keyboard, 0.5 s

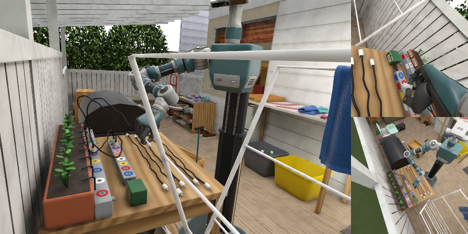R -97 308 765, -24 97 -9, -41 -18 -90, 2, tips 18 33 107, 19 56 109, 7 45 63, -10 43 56, -22 42 51. Base. Camera 421, 2 25 97, 100 -6 0

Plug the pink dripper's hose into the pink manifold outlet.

> a27 r20 w41 i7 q7 j17 x2
